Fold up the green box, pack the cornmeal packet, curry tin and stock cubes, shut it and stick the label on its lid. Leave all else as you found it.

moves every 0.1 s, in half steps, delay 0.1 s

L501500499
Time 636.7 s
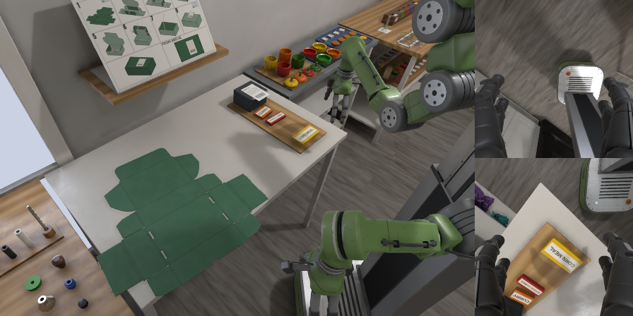C547 R603688499500600500497500400126t518426647i518574647m482574647r482426647e625638427 L549678315500600500503500600126t518574647i518426647m482426647r482574647e622636331

R485494510501500501500 L493496476489498503500
R459488524504500504500 L480490438472492506500e493486499
R431482530506500506500 L462476398452488512500e486488497
R404478529507502507500 L448456367434486519500e477500495
R391474519506502508500 L439430356425486525500
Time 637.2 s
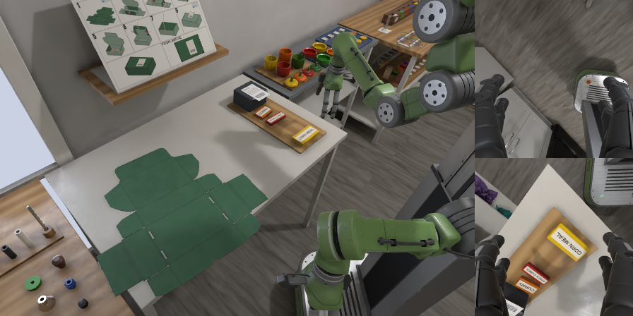C547 R592685505497600503496503400126t518426647i518574647m482574647r482426647e623637432 L543675298495596474496526597126t518574647i518426647m482426647r482574647e620634331

R387472507504500510500 L435406361424488529500
R387472495501500510500 L435386378425492533500
R387472484501500510500 L435370394425496536500
R388470474501500510500 L436358417427502535500
R389468464500500511500 L434348438430508535500
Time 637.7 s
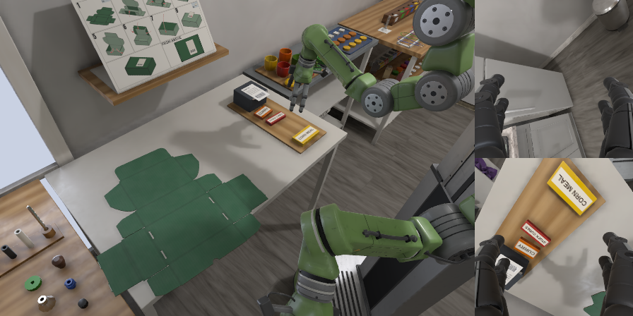C547 R557677504490599506495506400126t518426647i518574647m482574647r482426647e613634443 L523641262475548416472579554126t518574647i518426647m482426647r482574647e610637329

R392468453497500511500 L432342464432514535500
R393468443496500510500 L432342486434518533500
R396466434496500510500 L432346509437524530500
R400466427494500511500 L430354529439530525500
R405464417493500510500 L428362550441534520500
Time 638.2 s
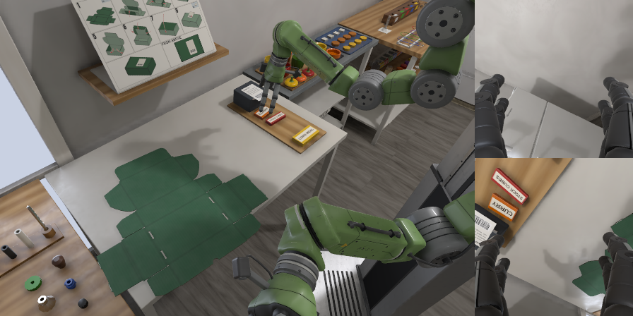C547 R527669487481598503495502400126t518426647i518574647m482574647r482426647e601629445 L503598260454486412453588511126t518574647i518426647m482426647r482574647e601638327

R412464410492500509500 L428374567444536517500
R416464403492500509500 L427394583448540510500
R421462395492498509500 L426412593449544503500
R428462387490498507500 L434434590456540499500
R437462382490498504500e459482473 L447456580465534496500
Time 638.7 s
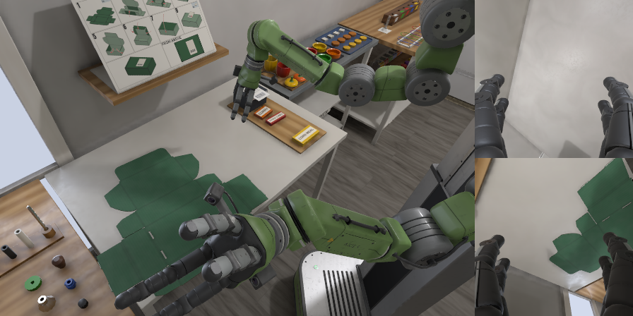C547 R506660463475597497495496400126t518426647i518574647m482574647r482426647e592624442 L484572280433450445446584490126t518574647i518426647m482426647r482574647e595638326

R445460376490498504500e459486471 L467476554477524495500
R452460372489498506500e464480468 L487490524489512497500
R462462379487498504500
R476468396490500501500
R488480432493500501500
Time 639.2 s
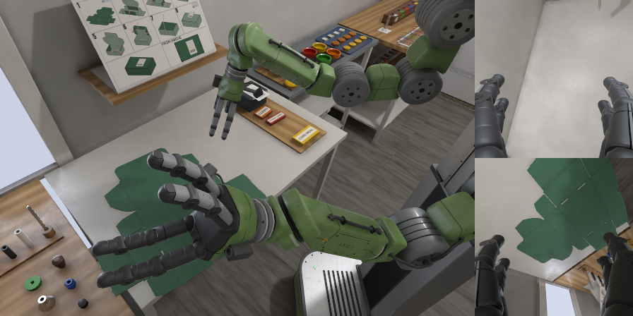C547 R491649427473595488496486401126t518426647i518574647m482574647r482426647e581617431 L477567290425446462447583485126t518574647i518426647m482426647r482574647e592636326

R496492473
hold
hold
hold
R504498501
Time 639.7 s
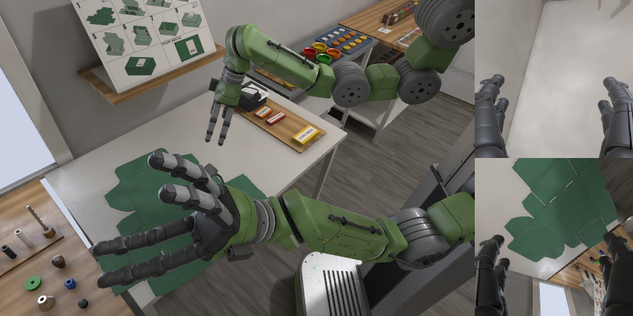C547 R490648423472595486496484401126t518426647i518574647m482574647r482426647e580616430 L478567290425446462447583485126t518574647i518426647m482426647r482574647e592636326

hold
R503498500 L506496500
L506496500
hold
hold
L485494564469516492500
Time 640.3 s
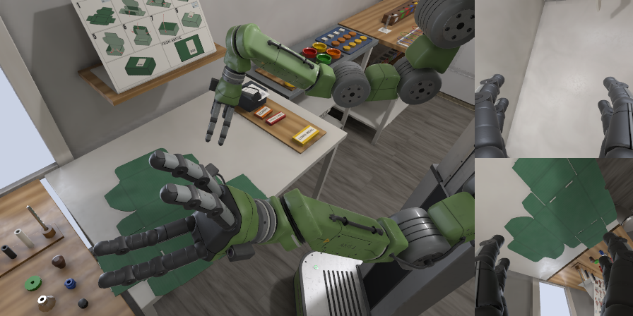C547 R490648423472595486496484401126t518426647i518574647m482574647r482426647e580616430 L478567290425446462447583485126t518574647i518426647m482426647r482574647e593636326

L469496629436532482500
L470514656422540479500e500500500
L479536656421542478500
L487564639429542472500
L491588617442538465500
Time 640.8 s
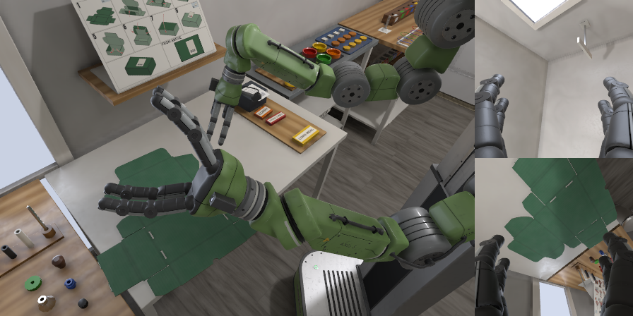C547 R490648423472595486496484401126t518426647i518574647m482574647r482426647e580616430 L470572325413453517451574454126t518574647i518426647m482426647r482574647e594636326

L497604603452538458500
L504612593460538452500
L513618581463536449500
L520620571463534447500
L527620555463528444500
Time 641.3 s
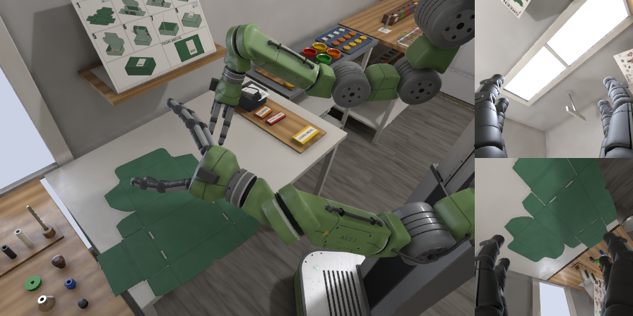C547 R490648423472595486496484401126t518426647i518574647m482574647r482426647e580616430 L471603352417504556462570439126t518574647i518426647m482426647r482574647e592631327

L531616539460524444500
L537608525459518445500e473464507
L540600511457514447500
L540588497454510449500
L537574486452506452500
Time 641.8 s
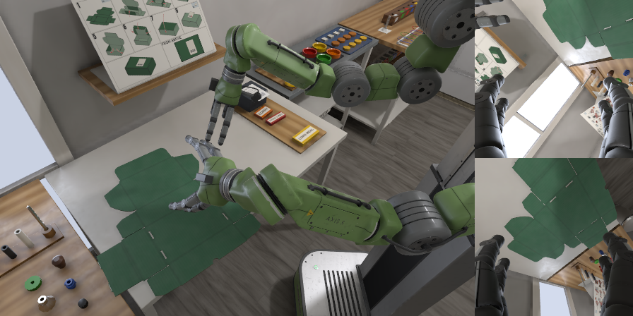C547 R490648423472595486496484401126t518426647i518574647m482574647r482426647e580616430 L480635359445562556484557420126t518574647i518426647m482426647r482574647e586624329

L531554474447504457500
L527538467446502464500
L518518470455498475500
L511504477466498483500
L507496487483500492500
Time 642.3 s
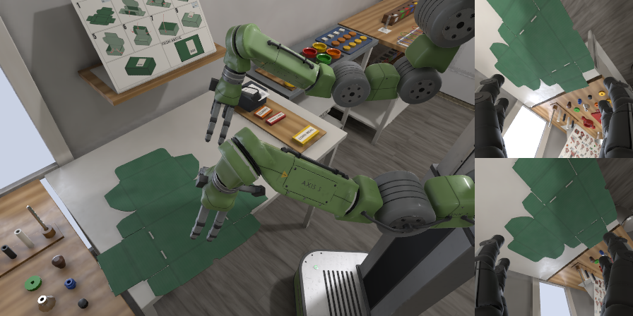C547 R490648423472595486496484401126t518426647i518574647m482574647r482426647e580616430 L487648351471593521496521402126t518574647i518426647m482426647r482574647e578615334

L504498496494500497500
hold
hold
hold
R503506500e496510501 L503504500e497506500
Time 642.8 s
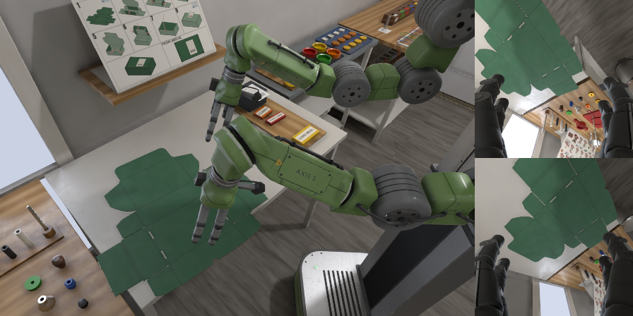C547 R490648423472595486496484401126t518426647i518574647m482574647r482426647e580616430 L488648350473595516497516401126t518574647i518426647m482426647r482574647e577614334

R503518500e497522500 L503516500e497518500
R503530500e497530500 L503530500e497530500
R503540500e497536500 L501540501e497536500
R503546500e499542501 L503546500e500540500
R503542500e497540500 L503542500e499540499
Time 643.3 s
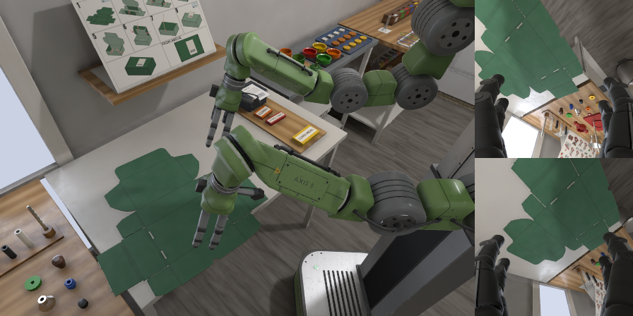C547 R490656423472595486496484401126t518426647i518574647m482574647r482426647e581625430 L488655350473595516497516401126t518574647i518426647m482426647r482574647e578622334

R503536500e497538500 L503536500e497538500
R503536500e497536500 L503536500e497538500
R503536500e497536500 L503536500e497538500
R503536500e497538500 L503536500e497538500
R500534500e494538500 L503534500e497536500
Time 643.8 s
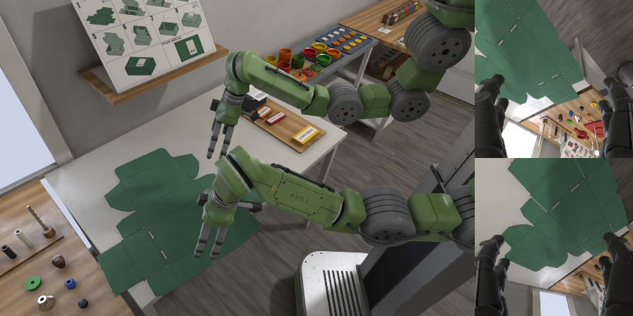C547 R491667423472595486496484401126t518426647i518574647m482574647r482426647e581635430 L488666350473595516497516401126t518574647i518426647m482426647r482574647e578633334

R500536500e494538500 L503536500e497538500
R503536500e497538500 L501538499e497538500
R503536500e499538499 L501536499e497538500
R503536500e497536500 L503536500e497538500
R503534500e497536500 L503534500e497536500
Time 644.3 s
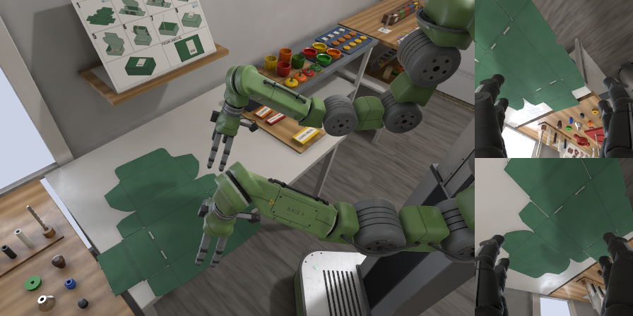C547 R490678423472595486496484401126t518426647i518574647m482574647r482426647e581646431 L488677350473595516497516401126t518574647i518426647m482426647r482574647e578644334

R503536500e497536500 L503536500e497536500
R503532500e497534500 L503532500e497534500
R503524500e496530499 L503524500e494530500
R501510499e494518500 L503512500e493520501
R501502499 Le493508501
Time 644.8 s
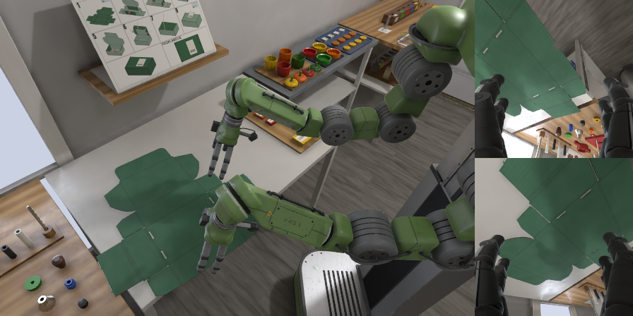C547 R490686423472595486496484401126t518426647i518574647m482574647r482426647e581653431 L488685350473595516497516401126t518574647i518426647m482426647r482574647e578651334

hold
hold
hold
B501503498
B502508493
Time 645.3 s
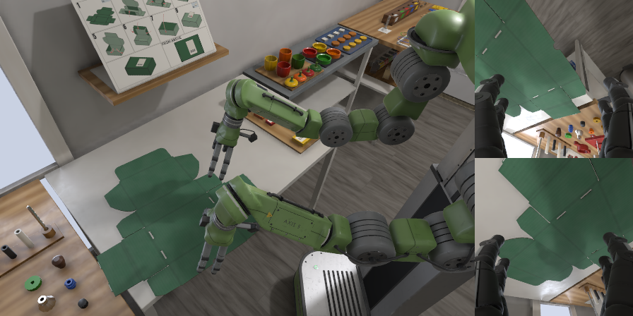C547 R490686423472595486496484401126t518426647i518574647m482574647r482426647e580654430 L488685350473595516497515401126t518574647i518426647m482426647r482574647e577652334

B503516486
L500500494 B505524479
B507532473
B509538468
B511544462
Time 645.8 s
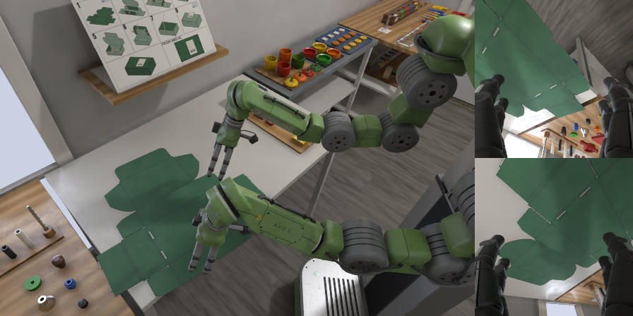C547 R491686422471595488488484402126t518426647i518574647m482574647r482426647e581654421 L482685349475595518488515402126t518574647i518426647m482426647r482574647e570652326

B512549457
B513554453
B514558450
B516561448
B516563445
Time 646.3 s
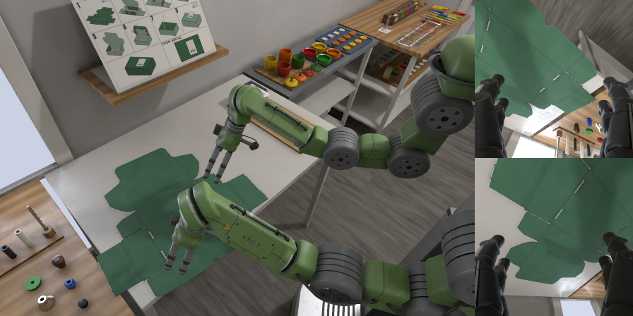C547 R491686420469595493472484405126t518426647i518574647m482574647r482426647e580654407 L471685350478595522473515405126t518574647i518426647m482426647r482574647e556652314

B517565443
B517566443
B517565444
B516563445
B515561447
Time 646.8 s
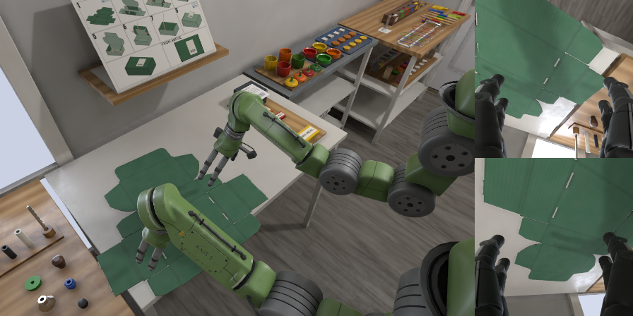C547 R491686416469595500453484413126t518426647i518574647m482574647r482426647e575654385 L456685352483595526453516413126t518574647i518426647m482426647r482574647e531652299

B515558449
L504498501 B514555452
B512550456
B510545462
B509539467
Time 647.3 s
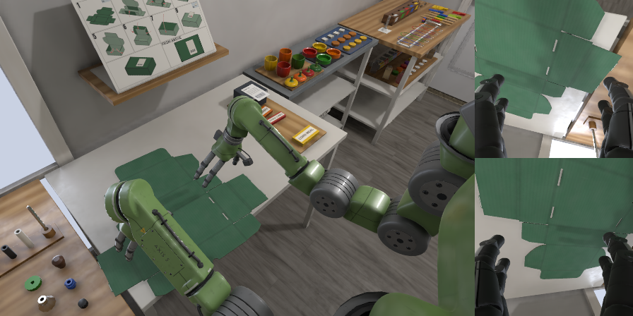C547 R490686413469595506437484424126t518426647i518574647m482574647r482426647e565654364 L443686357489595529437516424126t518574647i518426647m482426647r482574647e504652290

B508532472
B506524478
B504517485
B502510491
hold
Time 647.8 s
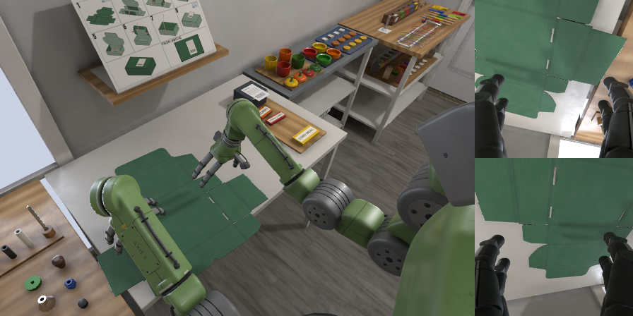C547 R489686413470595508431484429126t518426647i518574647m482574647r482426647e561654358 L438686360491595530432516429126t518574647i518426647m482426647r482574647e495652289

hold
hold
hold
hold
hold
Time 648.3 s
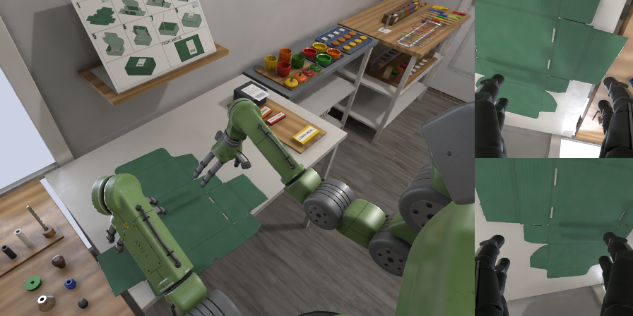C547 R490686413470595508431484429126t518426647i518574647m482574647r482426647e561654358 L439685361491595530431515429126t518574647i518426647m482426647r482574647e495652289

hold
hold
hold
Rt500499499i500501499m500501499r500499499
Rt500493496i500508496m500508496r500492496
Rt500483490i500517491m500517491r500483491
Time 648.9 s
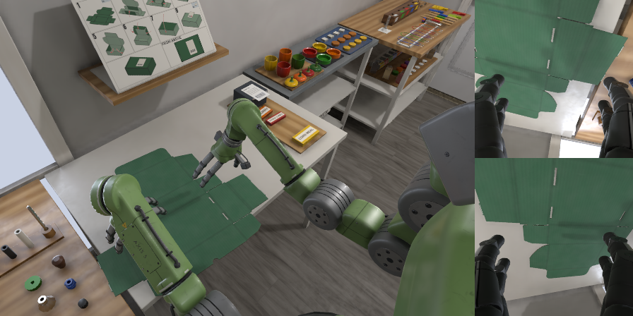C547 R490686413470595508431484429126t518426646i518574647m482574647r482426647e561654358 L439685360491595530431516429126t518574647i518426647m482426647r482574647e494652289

Rt500477484i500524485m500524485r500476485
Rt500479484i500521485m500521485r500479485
Rt500489490
hold
hold
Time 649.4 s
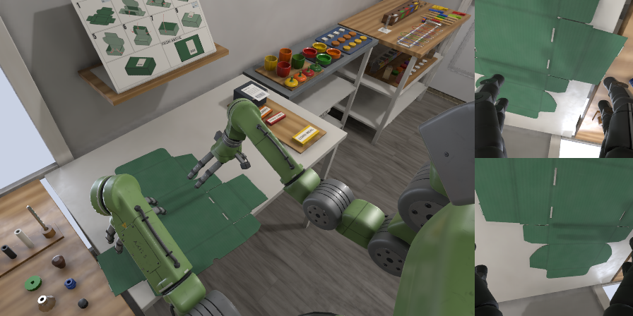C547 R490686413470595508431484429126t518399627i518600630m482600630r482400630e561654358 L439685360491595530431516429126t518574647i518426647m482426647r482574647e494652289

hold
Lt500501500i500499500m500499500r500501500
Lt500507497i500493497m500493497r500507497
Lt500516490i500483491m500483491r500517491
Lt500522484i500477485m500477485r500523485
Lt500520484i500479485m500479485r500521485
hold
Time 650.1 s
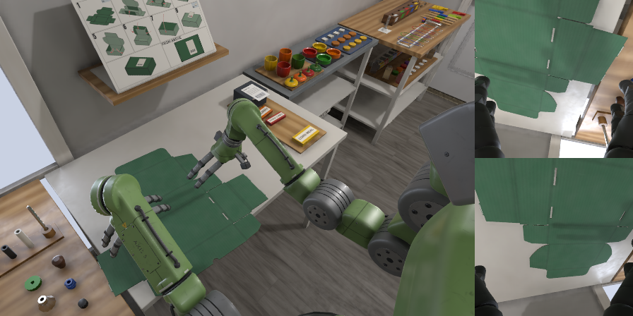C547 R490686413470595508431484429126t518399627i518600630m482600630r482400630e561654358 L439685360491595530431516429126t518597632i518404634m482404634r482596634e494652289

hold
Lt500501499
hold
R499502501t500505504i500495503m500495503r500505503 L499502504t500495503i500505503m500505503r500495503
R496514510501502501500t500510508i500489507m500489507r500511507 L492514514501502501500t500490508i500511507m500511507r500489507
R493522516503506503500t500512509i500487508m500487508r500513508 L485522524503504503500t500489509i500513508m500513508r500487508
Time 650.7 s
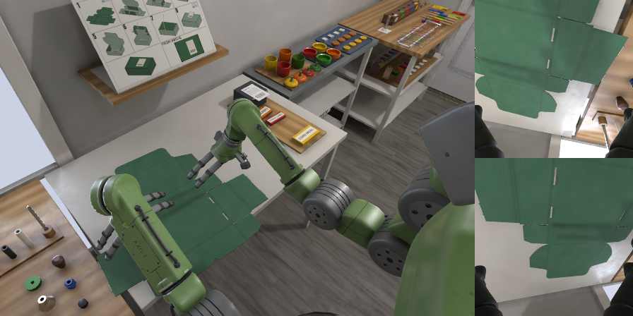C547 R489687413470595508431484429126t518400628i518599631m482599631r482401631e561654358 L439686361491595530431516429126t518600628i518400630m482400630r482600630e494652289

R492524520504506504500t500512510i500488508m500488508r500512508 L483526528504504504500t500488510i500512508m500512508r500488508
R492524520504506504500t500511508i500490507m500490507r500510507 L485526527504504504500t500488509i500510507m500510507r500490507
R493526516504506504500t500510507i500488507m500488507r500512507 L485526527504504504500t500488508i500512508m500512508r500488508
R493524516506506503500t500511506i500488506m500488506r500512506 L485524527504504504500t500491505
R492524517506506503500t500509504i500488504m500488504r500512504 L485524527504504504500t500495502i500509504m500509504r500491504
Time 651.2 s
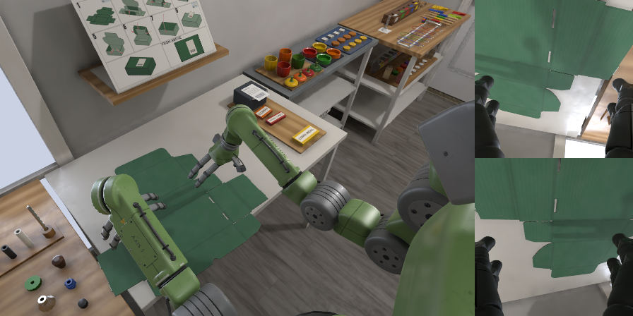C547 R487695419468594513427484433126t518420643i518579643m482579643r482421644e560658359 L433694369489594533428516432126t518580644i518419643m482419643r482581643e490654294

R490524518504504504500t500508503i500490502m500490502r500510502 L485524527504504504500t500503498i500502501m500502501r500498501
R492526517504506504500t500506501i500489501m500489501r500511501 L485526527504504504500t500500501i500503502m500503502r500497502
R492526517504506504500t500505500i500494500m500494500r500506500 L485526527506504503500t500499501
R492524517504506504500t500506500i500495500m500495500r500505500 L483524526506504503500t500495502
R492524517503506503500t500508500i500497500m500497500r500503500 L483524526504504504500t500489504i500516505m500516505r500484505
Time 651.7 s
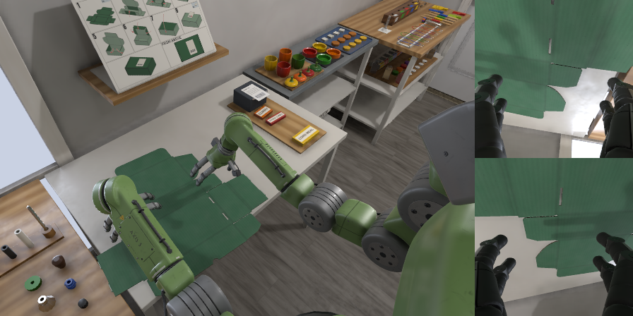C547 R484702425466592518425484436116t518432647i518564647m482564647r482436647e560661360 L428701378488592537425516436126t518577645i518425646m482425646r482575646e487655298

R492524517503504503500t500504502i500490502m500490502r500510502 L485526527504504504500t500498501i500501500m500501500r500499500
R492526517504504504500t500498500i500499500m500499500r500501500 L485524527504504504500
R492526517506506503500t500502500 L485524527504504504500
R494520514506506503500t500508501i500490501m500490501r500510501 L487520521504502504500
R497510506t500501499i500501499m500501499r500499499 L493510510
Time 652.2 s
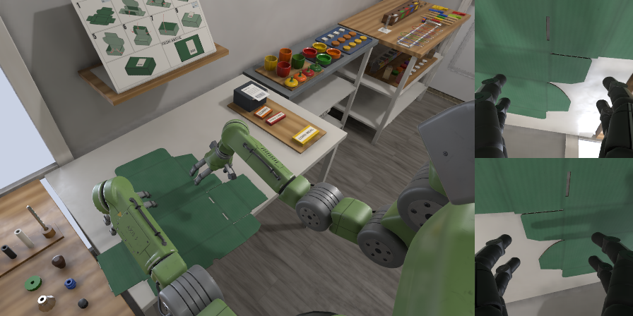C547 R481709430464591523422485440106t518438647i518560647m482560647r482441647e558663362 L424708386487591540422516440126t518574647i518427647m482427647r482573647e483654303

Rt500500499i500503499m500503499r500497499
hold
L503498497
Ri500501500m500501500r500499500
hold
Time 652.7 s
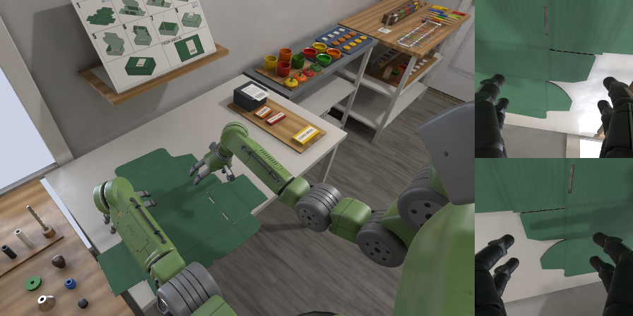C547 R481710430464590524421485440105t518440647i518560646m482560646r482440646e558663362 L423709386486590541422515440126t518574647i518427647m482427647r482573647e483654303

R501498499
R503496497 L501500499
hold
L501498499
hold
R501500499
